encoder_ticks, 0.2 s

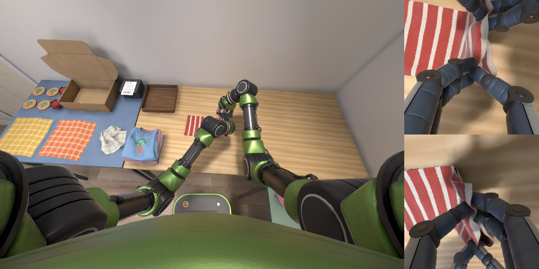R joints -2 21 85 41 -98 109, 591 -129 83, -4 2 -100, -13 -99 -1, 0, tips 0 -6 145, 12 4 146, -12 3 147. L joints -39 7 101 18 -64 116, 513 -115 86, 47 0 -88, -2 -100 -1, 0, tips 0 6 145, 12 -1 146, -12 -2 146. Torso joints 643. Base. Head 0 63. Camera 97 -1 829, 45 0 -89, 0 -100 0
2023,2285,3018,2511,937,3289,0,0,-6,145,12,4,146,-12,3,147,1605,2126,3194,2255,1324,3368,0,0,6,145,12,-1,146,-12,-2,146,643,0,0,2048,2048,2764

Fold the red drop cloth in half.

1989,2301,3026,2501,938,3330,0,0,21,127,12,-17,134,-12,-21,133,1640,2112,3241,2278,1276,3340,0,0,-23,126,12,22,132,-12,20,133,643,0,0,2048,2049,2764
